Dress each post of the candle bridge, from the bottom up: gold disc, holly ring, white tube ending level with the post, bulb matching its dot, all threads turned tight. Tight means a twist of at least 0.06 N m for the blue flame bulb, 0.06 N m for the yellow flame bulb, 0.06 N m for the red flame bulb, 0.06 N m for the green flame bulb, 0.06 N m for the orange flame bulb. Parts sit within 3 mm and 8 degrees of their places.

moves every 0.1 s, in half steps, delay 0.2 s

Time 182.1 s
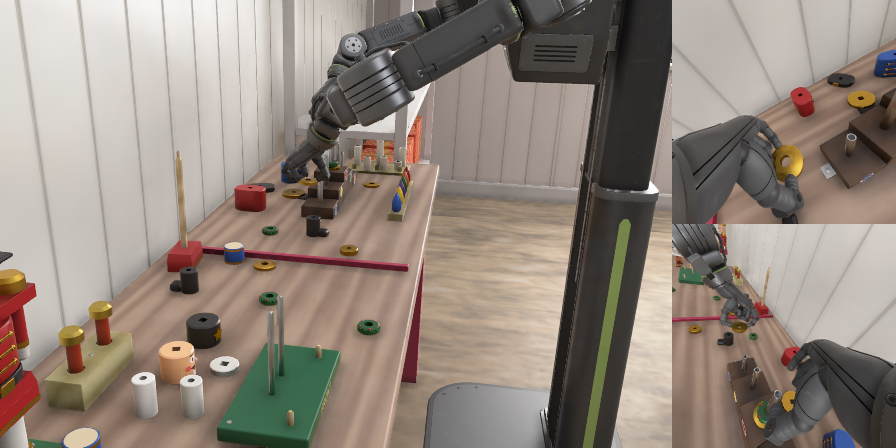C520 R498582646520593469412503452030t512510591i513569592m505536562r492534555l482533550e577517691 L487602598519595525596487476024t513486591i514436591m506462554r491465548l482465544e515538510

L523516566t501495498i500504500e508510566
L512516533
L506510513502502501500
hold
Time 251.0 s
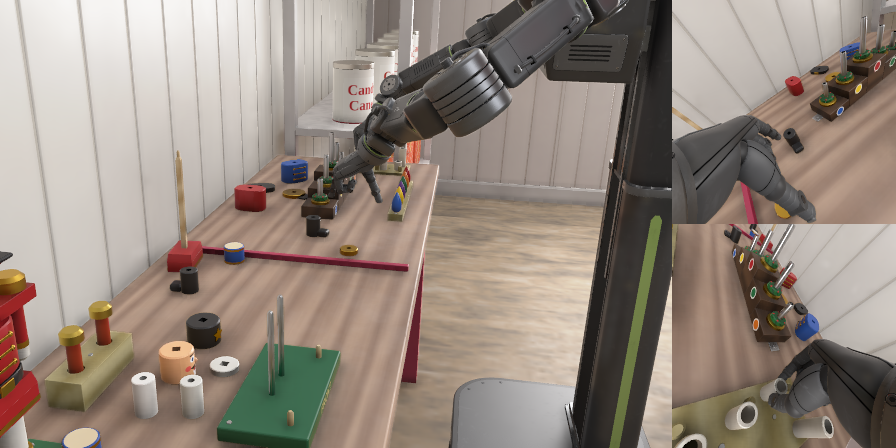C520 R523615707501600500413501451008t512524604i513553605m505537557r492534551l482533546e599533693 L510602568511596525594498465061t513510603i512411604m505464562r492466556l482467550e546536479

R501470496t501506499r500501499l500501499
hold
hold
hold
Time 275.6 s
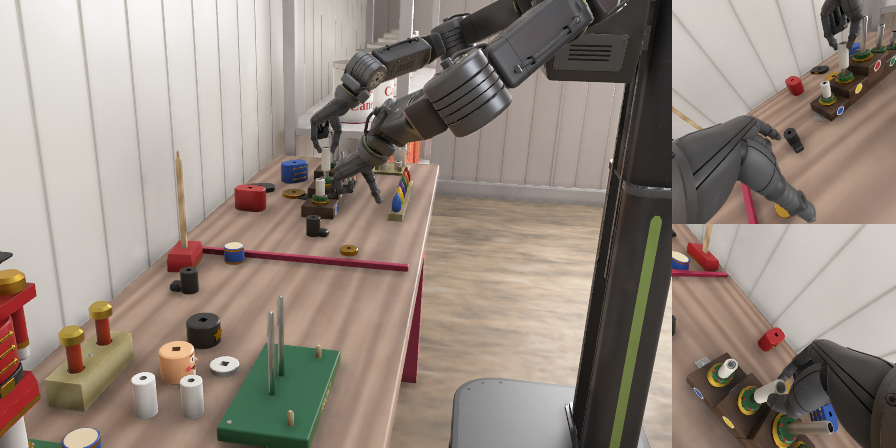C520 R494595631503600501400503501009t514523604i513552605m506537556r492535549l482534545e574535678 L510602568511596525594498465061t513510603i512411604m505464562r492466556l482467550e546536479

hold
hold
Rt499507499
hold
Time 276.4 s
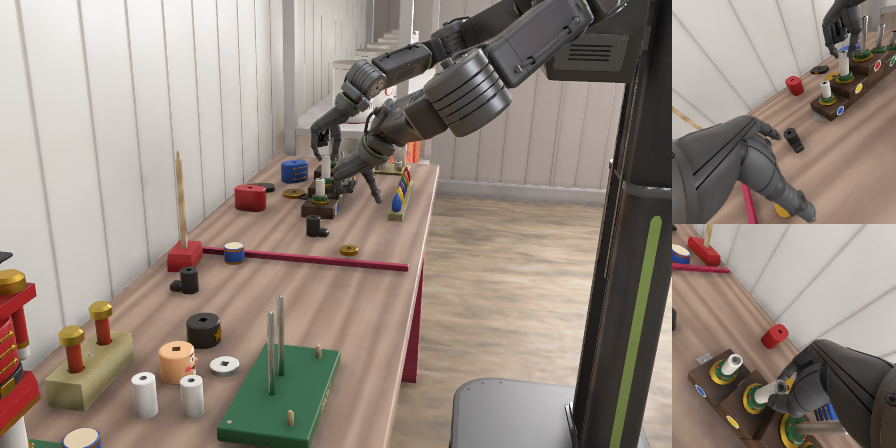C520 R494597631503600501400503501008t512523605i513552605m506537556r492535549l482534545e574536678 L510602568511596525594498465061t513510603i512411604m505464562r492466556l482467550e546536479

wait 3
R502498501t501504499i500496499
Rt500501500i500499500
R502496501t500499500i500501500
R502494501t500498500i500502500
R502474501t500498500i500502500
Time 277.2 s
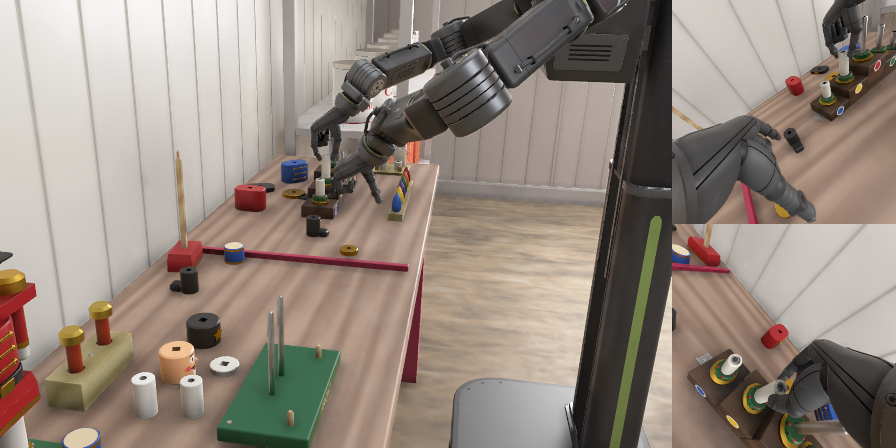C520 R494597631503600501400503501010t512522605i513553606m506537556r492535549l482534545e574536678 L510602568511596525594498465061t513510603i512411604m505464562r492466556l482467550e546536479

R504450501t500497500i500503500
R506414508499502502500t500494500i500507500m500500502r500500502l500500501e501460523
R512394521499506502500t500494500i500508500r500499504e507450532
R525404552500514500500m500500505e526450544
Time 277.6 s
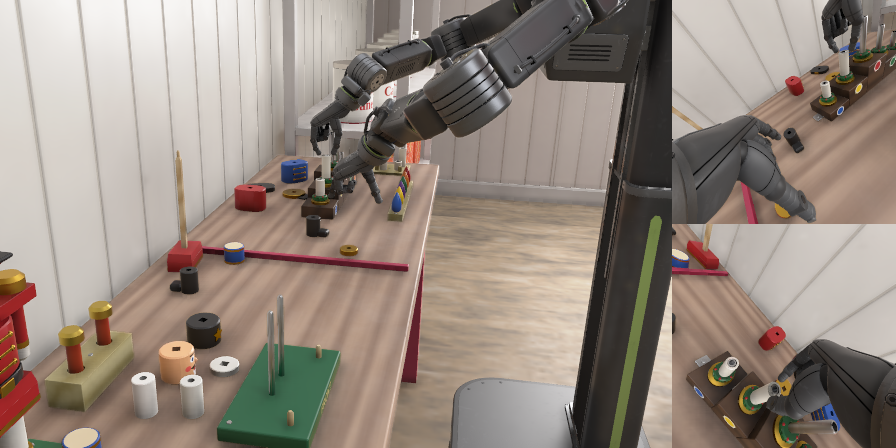C520 R495591631502600501400502502015t512519605i513557606m506537556r492535550l482534545e574533679 L510602568511596525594498465061t513510603i512411604m505464562r492466556l482467550e546536479

R541436583500524500500r500499504l500500501e549462551
R553478610500534500500m500500503r500500502l500500501e567476553
R559506624500540500500m500500502l500500501e576484550
R561526631500544500500r500500501l500499503e578488544
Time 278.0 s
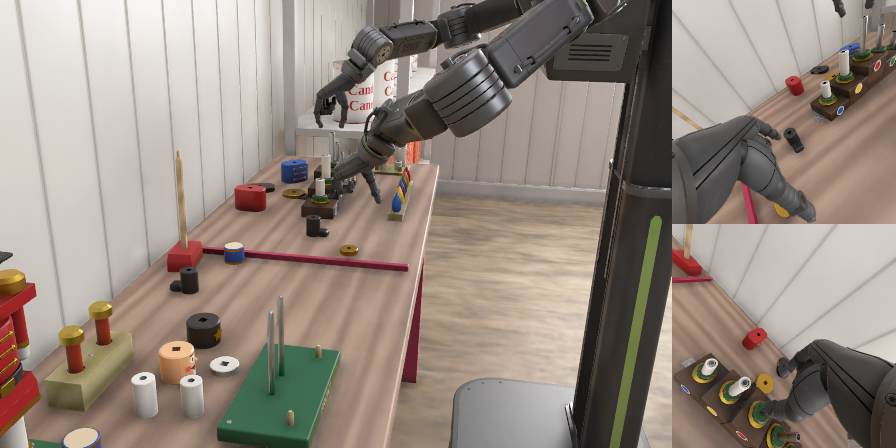C520 R499579642502600500401501513022t512515605i513563606m506537561r492534554l482534547e581526688 L510602568511596525594498465061t513510603i512411604m505464562r492466556l482467550e546536479

R560532633500548500500
R561534631500550500500
R561534631502550501500
R561534631502550501500
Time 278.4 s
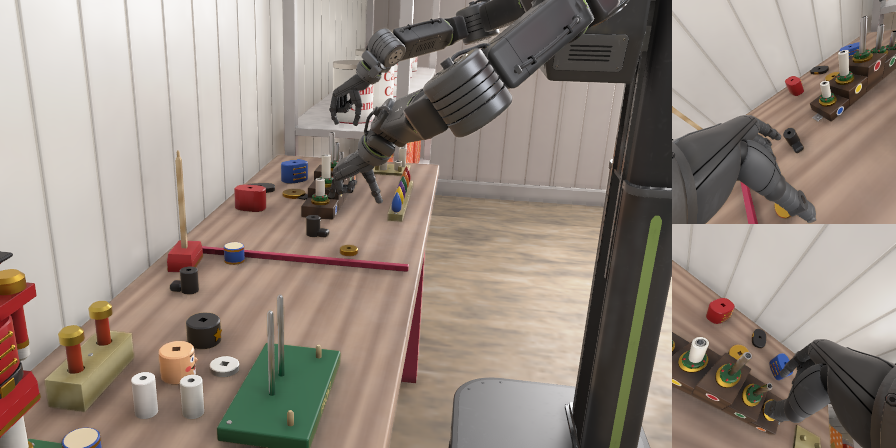C520 R509583664501600499408502538022t512515605i513563606m506537562r492534555l482533550e594524695 L510602568511596525594498465061t513510603i512411604m505464562r492466556l482467550e546537479

R561534631502550501500t500501500
R561534631502550501500
R561534631501550503500
R561534631502548501500
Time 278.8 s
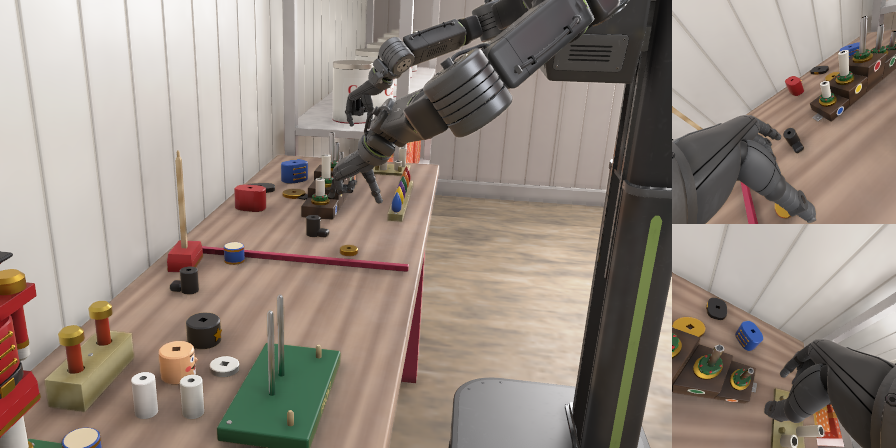C520 R518589686501600499422501563022t512515605i513563606m506537562r492534555l482533550e604523698 L510602568511596525594498465061t513510603i512411604m505464562r492466556l482467550e546537479

R561536631502546501500e531484508
R558542626502542501500
R555548617502538501500
R543554588502528501500
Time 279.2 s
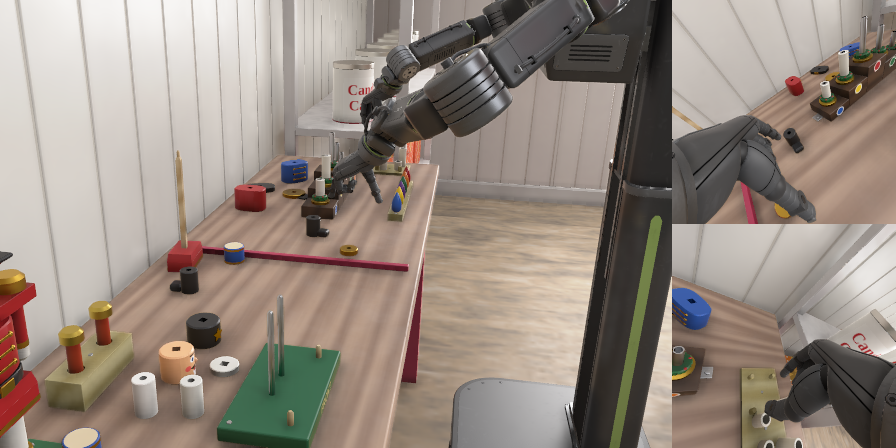C520 R527595707500600499441501581022t512516605i513563606m506537562r492534555l482533550e610520700 L510602568511596525594498465061t513510603i512411604m505464562r492466556l482467550e546536479

R530552558
R517538526
R507518511500502500500
hold
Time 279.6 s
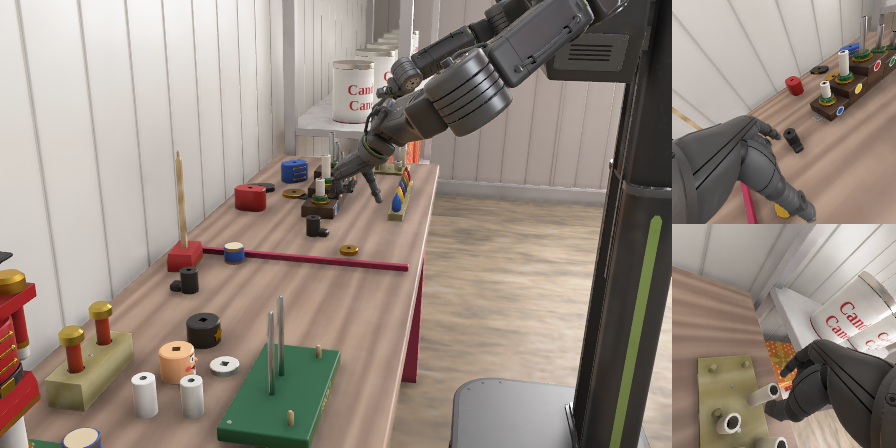C520 R533604720500600500451500587022t512516605i513563606m506537562r492534555l482533550e611522699 L510602568511596525594498465061t513510603i512411604m505464562r492466556l482467550e546536479

hold
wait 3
R499498496
hold
hold
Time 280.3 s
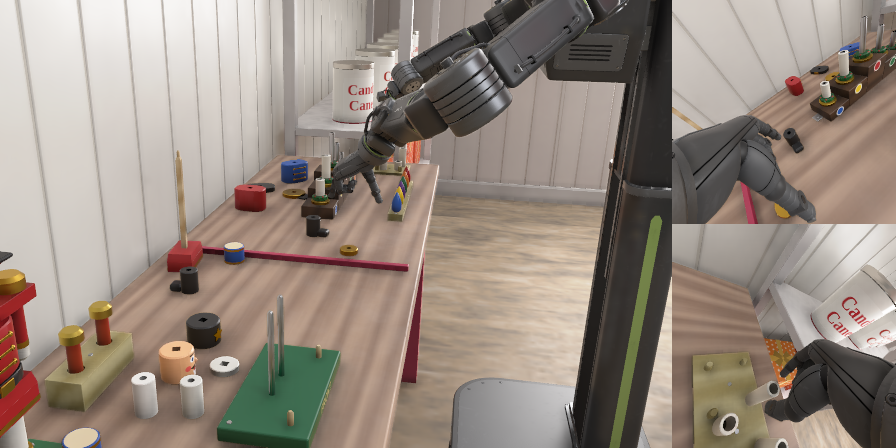C520 R533605720500600499452500588022t512516605i513563606m506537562r492534555l482533550e610523699 L510602568511596525594498465061t513510603i512411604m505464562r492466556l482467550e546536479

hold
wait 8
R501508498502500501500t500503500i499498500
R501518498t500507500i499495500
R501522498i500495500
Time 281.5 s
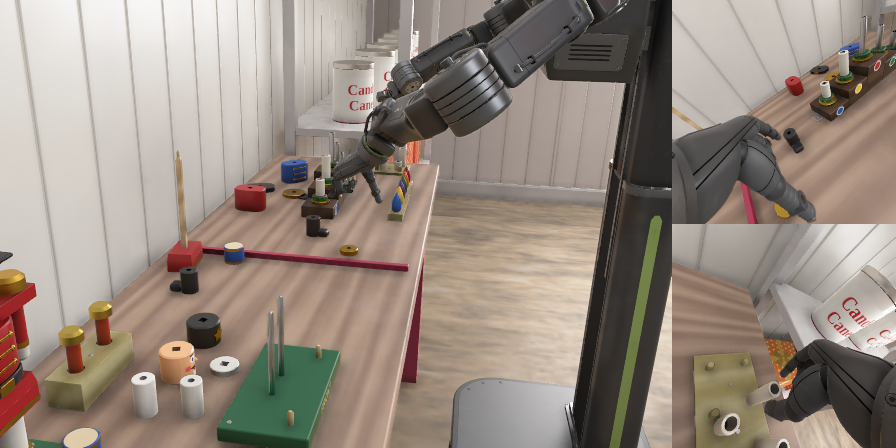C520 R533605720500600499452500588022t512516605i513563606m506537562r492534555l482533550e610523699 L510602568511596525594498465061t513510603i512411604m505464562r492466556l482467550e546536479

R503518499t500507500i500494500
Rt500506500i500494500
Rt500505500i500494500
Rt500506500i501494500
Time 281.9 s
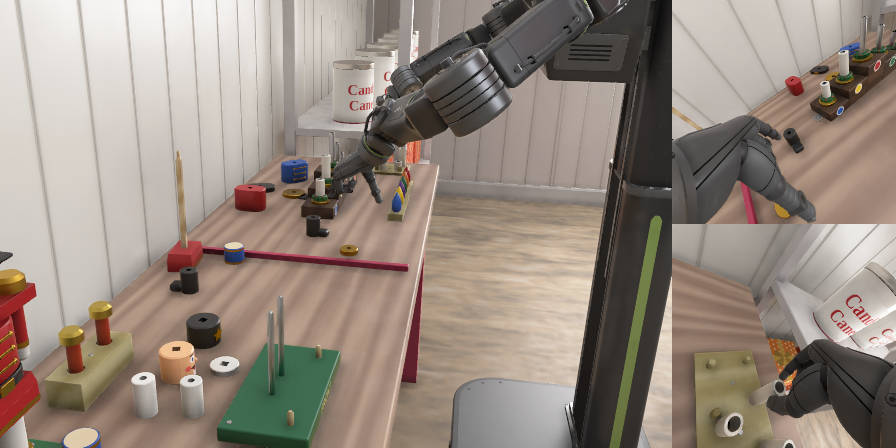C520 R532608720500600500452500588011t512523605i513557606m506537562r492534555l482533550e609525699 L510602568511596525594498465061t513510603i512411604m505464562r492466556l482467550e546536479

Rt501505498i501495498
Rt501507497i501493497m500500497r500500498l501500498
hold
Rr500500497
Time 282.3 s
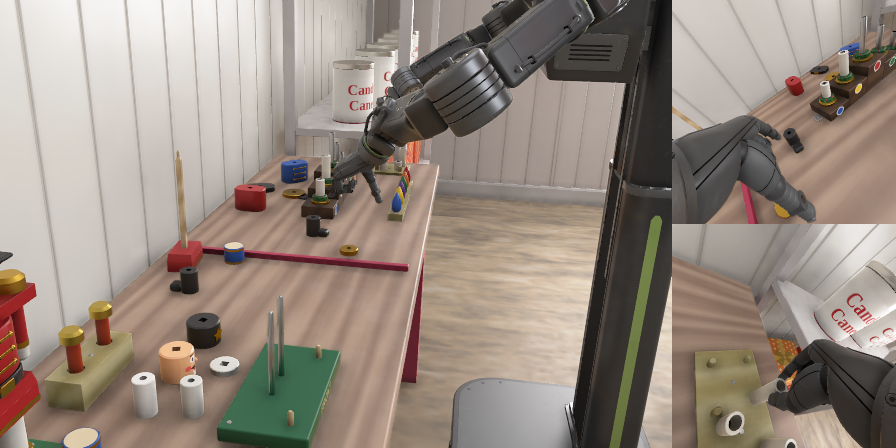C520 R533609720500600500452500588008t512525605i513555606m506537562r492534555l482533550e609525699 L510602568511596525594498465061t513510603i512411604m505464562r492466556l482467550e546536479

Ri501494499m500500497l500500498
R501496498
R501492498m500500497r499500498l500500498
R501482498
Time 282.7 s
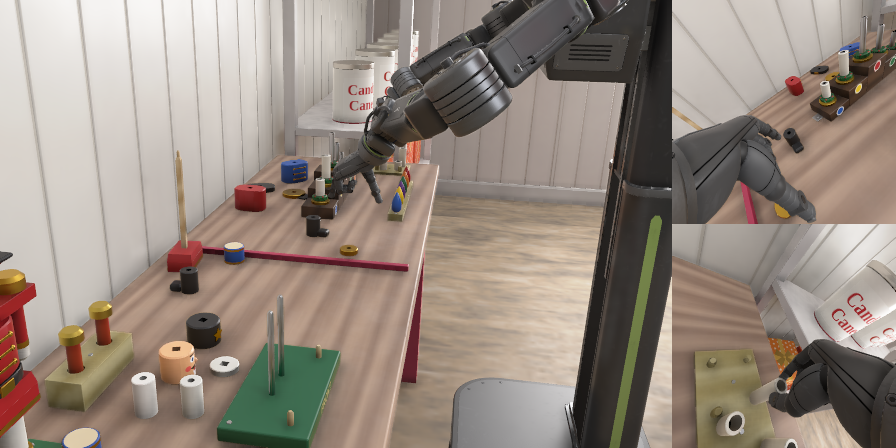C520 R533609720500600500452500588008t513525604i513555605m506537558r492534552l482533547e609525699 L510602568511596525594498465061t513510603i512411604m505464562r492466556l482467550e546536479

R503472499
R503464499r500501499l500501499
R503462499
R501472498
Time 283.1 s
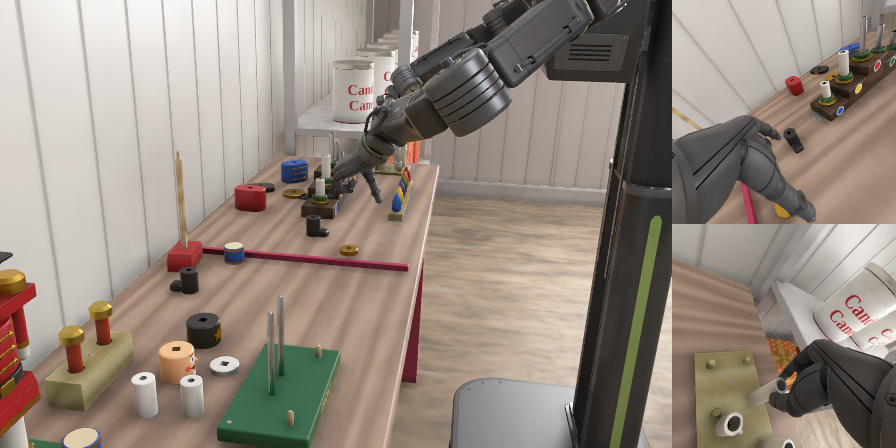C520 R533606720500600500452500587007t513526604i513555605m506537556r491534551l482533546e610523699 L510602568511596525594498465061t513510603i512411604m505464562r492466556l482467550e546536479

R501484498
hold
hold
hold
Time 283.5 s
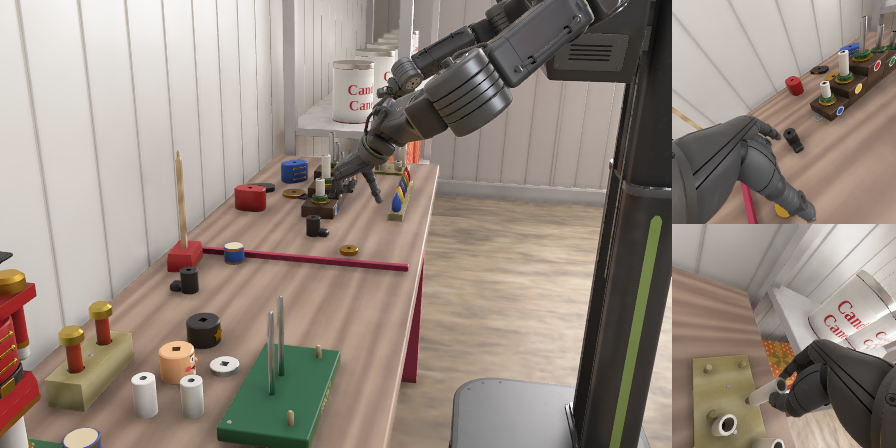C520 R533602720500600500452500588007t513526604i513555605m506537556r492535550l482534545e611522700 L510602568511596525594498465061t513510603i512411604m505464562r492466556l482467550e546536479

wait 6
R500496494500498500500
R492488479500494500500
R482476458500486500500
R468458431502474501500
R457446406502464501500
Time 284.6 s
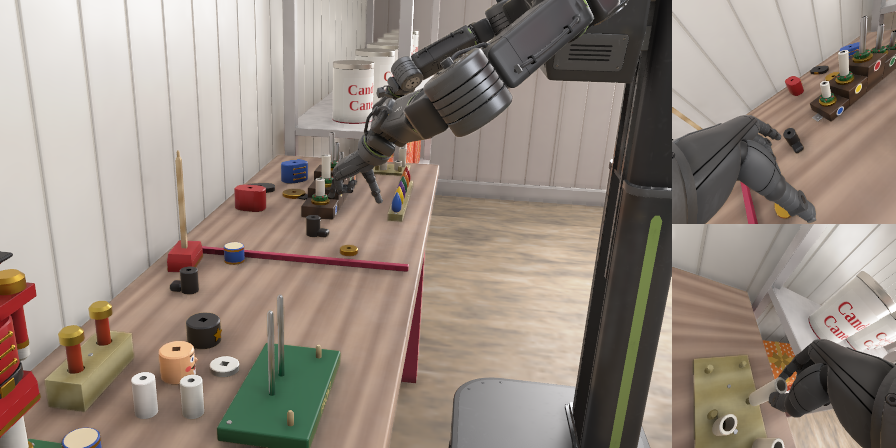C520 R532602719500600500451500587007t513526604i513555605m506537556r492535550l482534545e611521700 L510602568511596525594498465061t513510603i512411604m505464562r492466556l482467550e546536479

R450436389499456502500
R447434384499452502500e481490500
R447434384499450502500e477492499
R448436388499448502500e470494496
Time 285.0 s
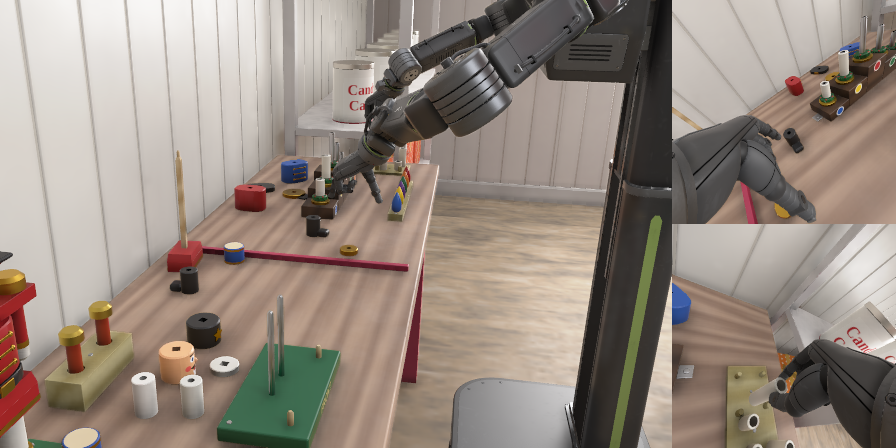C520 R525593704499600501434499575007t513526604i513555605m506537556r492535550l482534545e610520700 L510602568511596525594498465061t513510603i512411604m505464562r492466556l482467550e546536479

R450438389500448500500e466498495
R450438389499448502500e462498494
R450438389499448502500
R450436389499448502500
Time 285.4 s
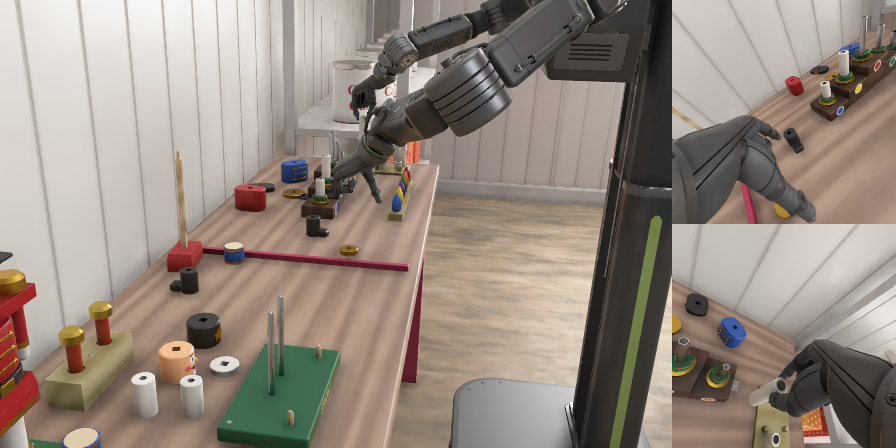C520 R517584688499600501417499556007t513526604i513555605m506537556r492535550l482534545e606519700 L510602568511596525594498465061t513510603i512411604m505464562r492466556l482467550e546536479

R448434387499450502500
R447434384499450502500
R446438382500452500500
R448446387500456500500
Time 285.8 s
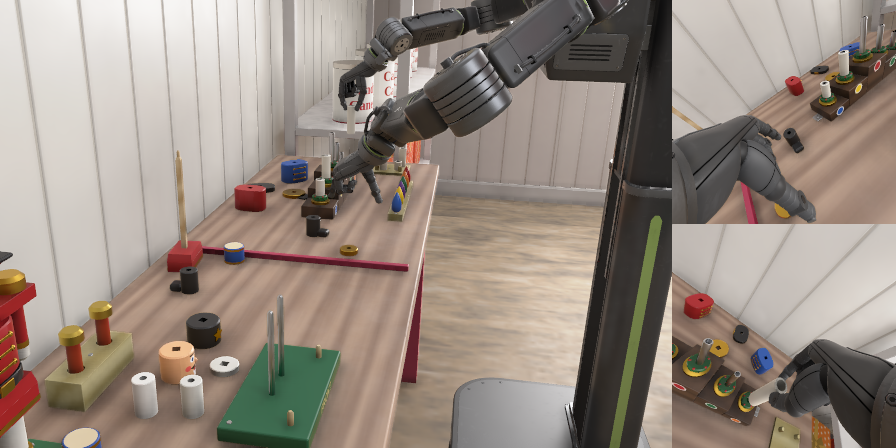C520 R508573667498600500404498527007t513526604i513555605m506537556r492535550l482534545e596519697 L510602568511596525594498465061t513510603i512411604m505464562r492466556l482467550e546536479

R458470409500468500500
R471494434499480502500
R485506463
R495506482e487500494
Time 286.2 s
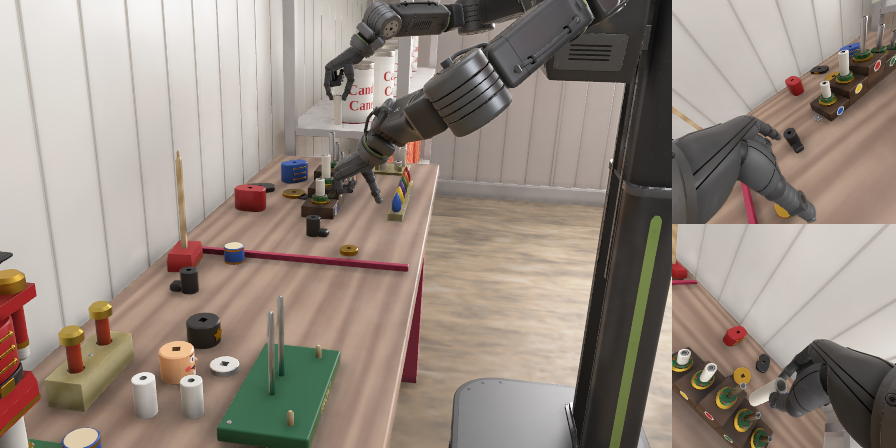C520 R500565651498600500400498505007t513526604i513555605m506537556r492535550l482534545e587520693 L510602568511596525594498465061t513510603i512411604m505464562r492466556l482467550e546536479

hold
hold
hold
hold
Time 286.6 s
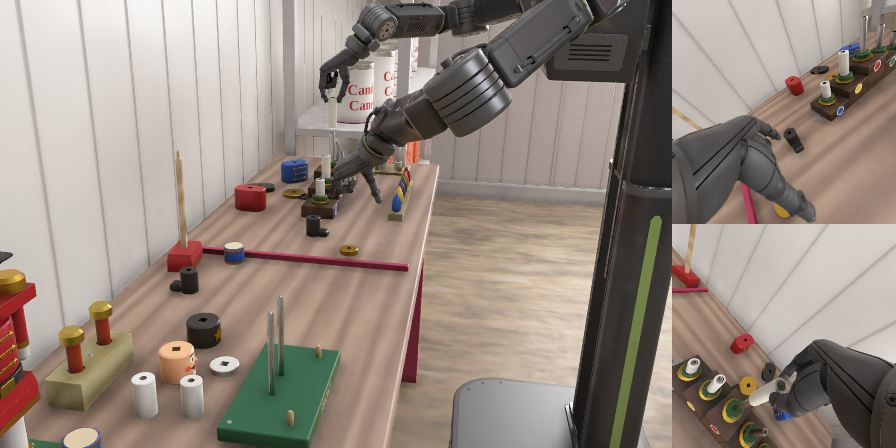C520 R498566646497600500400497501007t513526604i513555605m506537556r492535550l482534545e584521692 L510602568511596525594498465061t513510603i512411604m505464562r492466556l482467550e546536479

hold
hold
R502498501
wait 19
R502500501
R502508501
R501518503
R500522500
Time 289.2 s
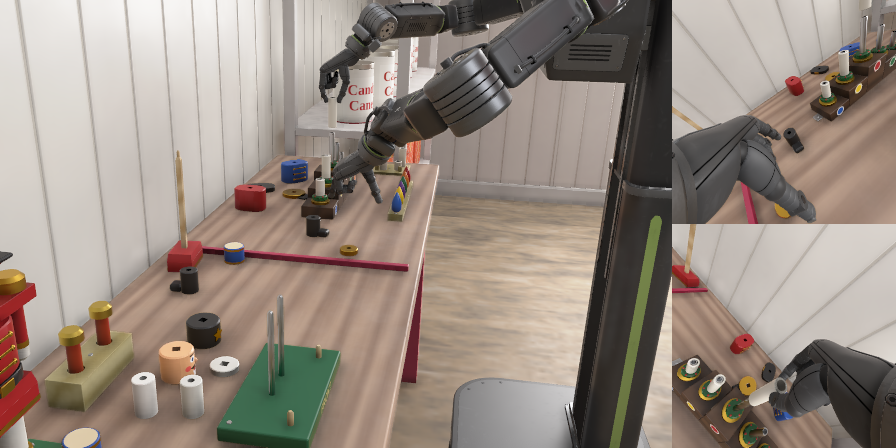C520 R498566647497600500400497501007t513526604i513555605m506537556r492535550l482534545e584521692 L510602568511596525594498465061t513510603i512411604m505464562r492466556l482467550e546536479

R500524500
R503530499
R503540499
R503558499
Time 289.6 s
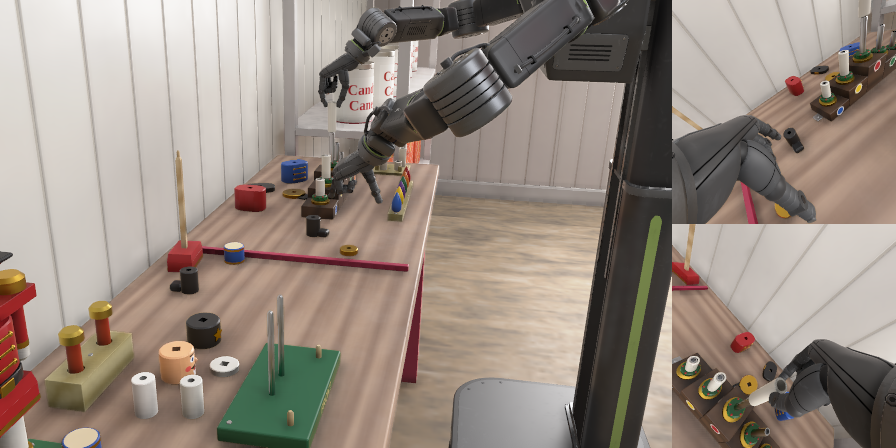C520 R498570647497600500400497501007t513526604i513555605m506537556r492535550l482534545e584522691 L510602568511596525594498465061t513510603i512411604m505464562r492466556l482467550e546536479

R503574499
R502580501
R502570501
R503546499
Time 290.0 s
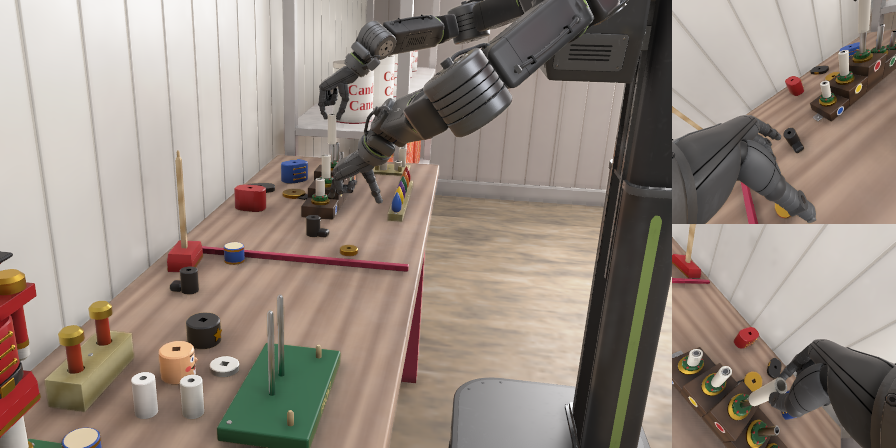C520 R498580647497600500400497501007t513526604i513555605m506537556r492535550l482534545e585527690 L510602568511596525594498465061t513510603i512411604m505464562r492466556l482467550e546536479

hold
hold
hold
hold
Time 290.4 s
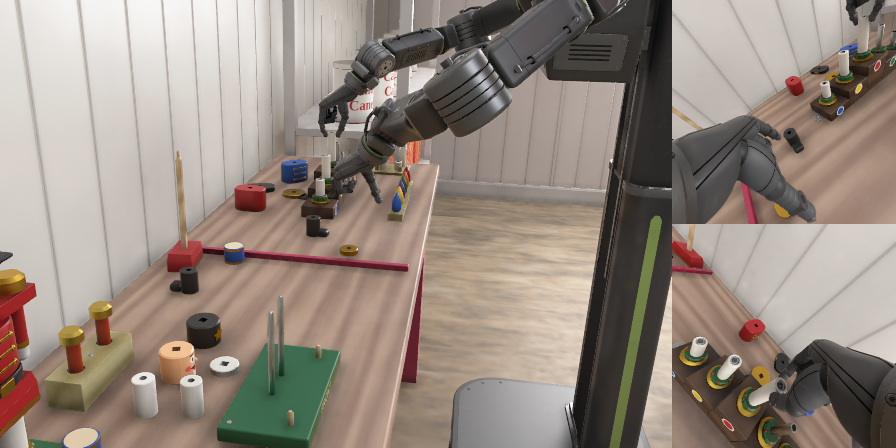C520 R498587647497600500400497501007t513526604i513555605m506537556r492535550l482534545e585530689 L510602568511596525594498465061t513510603i512411604m505464562r492466556l482467550e546536479

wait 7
R502498501t500503500i500496499
R502496501t499500500i500499500
Rt500499500i500501500
R502494501t500499500i500502500
R508484507500502500500t500498500i500503500
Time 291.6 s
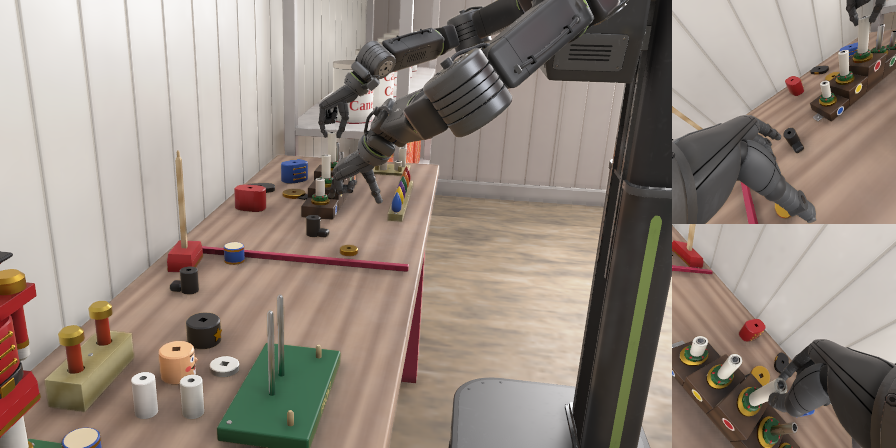C520 R498587647497600500400497501009t512524605i513555606m506537556r492535550l482534545e585530689 L510602568511596525594498465061t513510603i512411604m505464562r492466556l482467550e546536479

R517472520500504500500t500497500i500503500
R538476546500514500500t500492500i500507500m500500502r500500502l500500501
R556490573501526498500m500500504l500498502e557478533
R571510592501536498500m500500505l501498503e571478535
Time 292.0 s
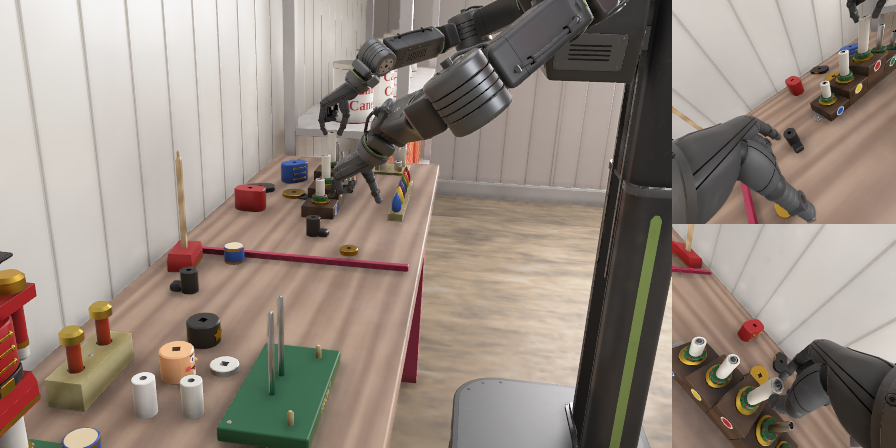C520 R499585649497600500400497503013t512522605i513558606m506537556r492535550l482534545e587528691 L510602568511596525594498465061t513510603i512411604m505464562r492466556l482467550e546536479

R577522601501544498500r500500502e574480532
R579530601499546497500e571482527
R577532599499548497500m499500501r500500502l500500501
R574532596501548498500l500500501
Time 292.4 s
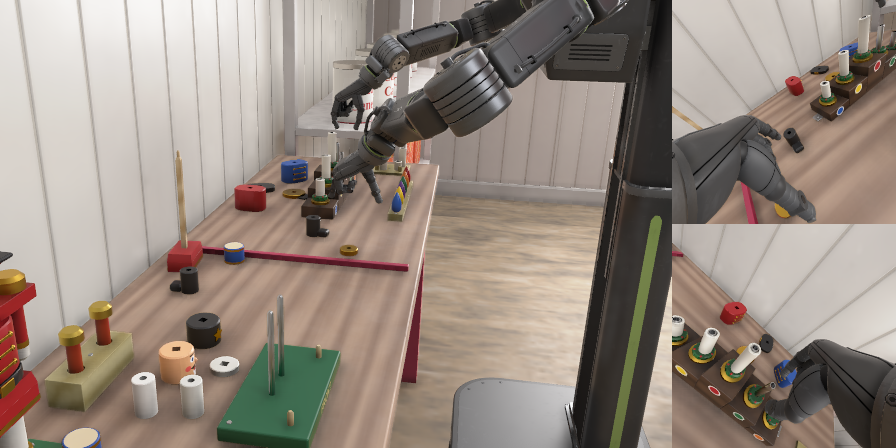C520 R510586664498600500403498523021t512516605i513564606m506537561r492535553l482532548e599524697 L510602568511596525594498465061t513510603i512411604m505464562r492466556l482467550e546536479

R572530595501548498500
R570530594500546500500r500500501l500500501
R570530594500546500500
R572530595501546498500r500499501l500501501
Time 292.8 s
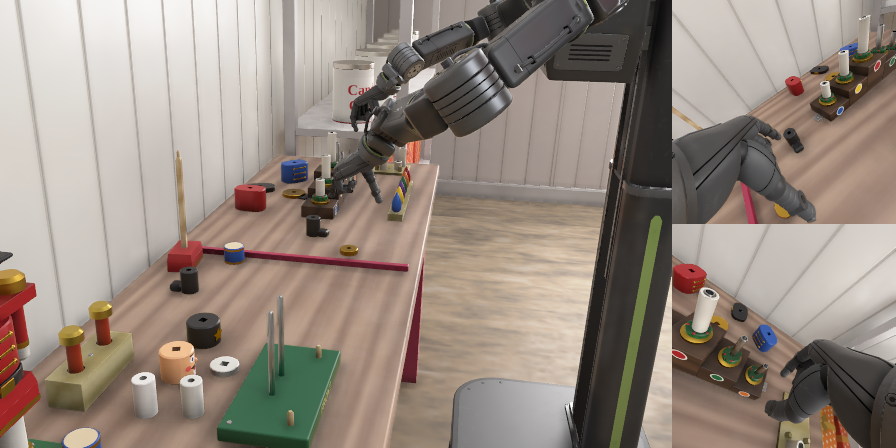C520 R522591680499600500412499548022t512516605i513564606m505537562r492535554l482532549e609522699 L510602568511596525594498465061t513510603i512411604m505464562r492466556l482467550e546536479

R574530596501548498500
R575530598501548498500
R577534599501548498500
R575538598501544498500
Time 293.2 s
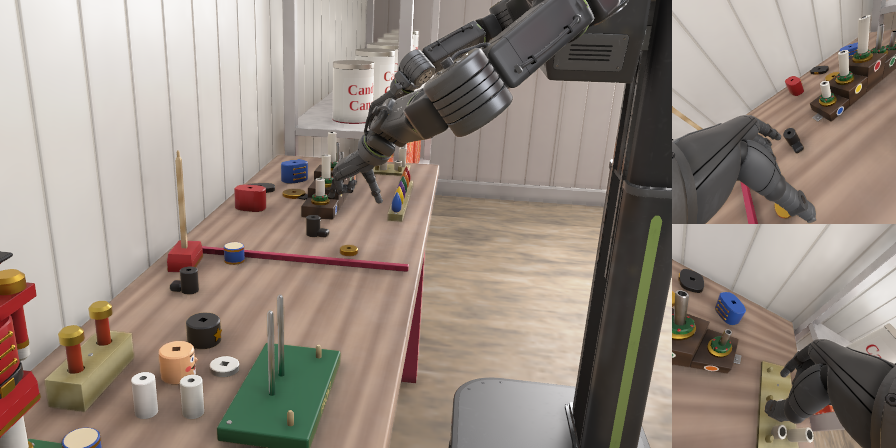C520 R533597696499600500428500569022t512516605i513564606m505537562r492534555l482533550e616518701 L510602568511596525594498465061t513510603i512411604m505464562r492466556l482467550e546536479

R571544592501540498500
R555546570501528498500
R540544546501518498500
R522530524
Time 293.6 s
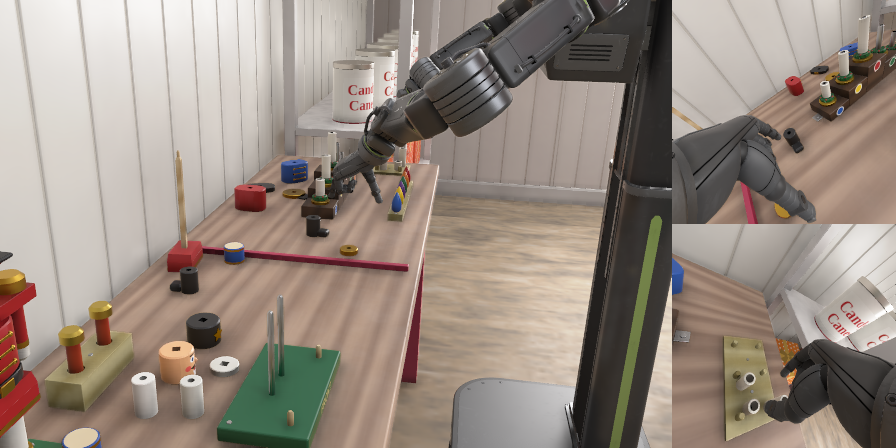C520 R545603712500600499447500585022t512516605i513564606m505537562r492534555l482533550e620517701 L510602568511596525594498465061t513510603i512411604m505464562r492466556l482467550e546536479

R510516509502502501500
hold
hold
R501498496
